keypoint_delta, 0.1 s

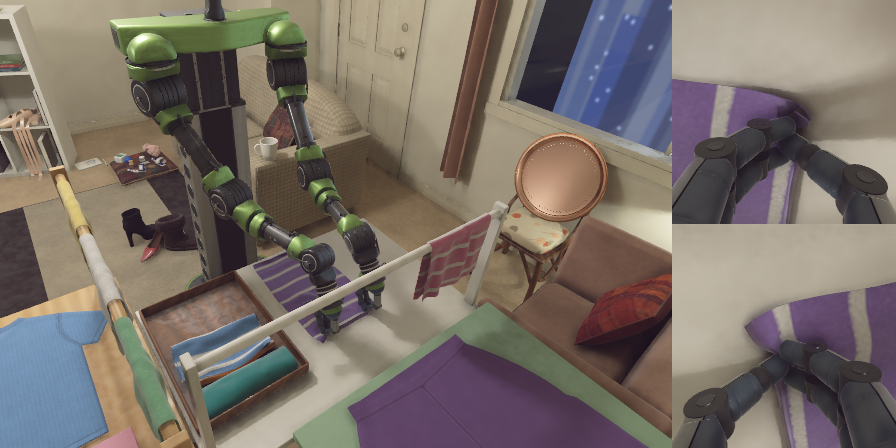R 22 986 812, -1 100 2, -54 -3 84, 0, tips 0 -5 146, 12 5 147, -12 6 148. L 146 987 910, -1 100 2, 61 2 -79, 0, tips 0 4 144, 12 0 146, -12 -1 146. Base. Camera 1004, 3 59 80, 100 -5 0

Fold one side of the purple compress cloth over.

R497495503506500491501501499t500523487i500481491m500480490 L498495504503499495503500495t500482490i500515492m500515492 B500500500
